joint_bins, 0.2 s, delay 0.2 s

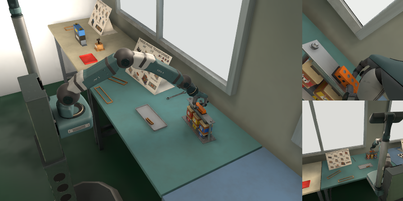R joints 19 53 71 17 -15, 747 -225 1003, -2 -16 -99, 99 -12 0, 8, tips 18 30 107, 19 62 109, 7 45 63. Torso joints 725. Base. Camera -128 -1201 1994, 39 71 -59, 87 -49 -1

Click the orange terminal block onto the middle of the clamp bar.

128 128 128 128 128 43 127 124 128 128 132 128 128 128 128 128 128 128 128
